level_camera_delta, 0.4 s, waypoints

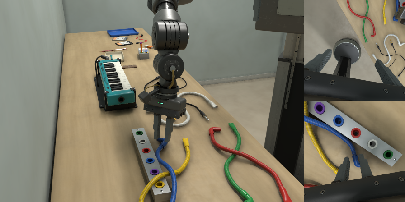R 19 469 739, -9 98 -15, -86 0 51, 24. L 325 148 783, 0 100 0, -85 0 52, 110. Camera 512, -1 43 90, 100 2 0

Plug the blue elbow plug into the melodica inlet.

R501525500500499499500 L500500500
